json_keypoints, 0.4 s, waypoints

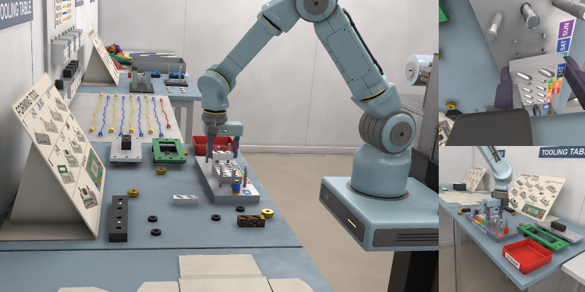R 511 -87 69, 0 0 -100, -100 -3 0, 57. Base. Camera 748 1255 480, -18 -94 -27, -98 17 7
{"arm": {"points": [511.7, -86.9, 188.8, 550.0, -86.1, 68.7, 472.8, -88.1, 68.9]}, "base": [0.0, 0.0, 0.000]}

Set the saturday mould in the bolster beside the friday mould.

{"arm": {"points": [511.8, -89.7, 174.5, 544.9, -88.1, 54.3, 477.2, -89.8, 54.7]}, "base": [0.0, -0.2, 0.000]}
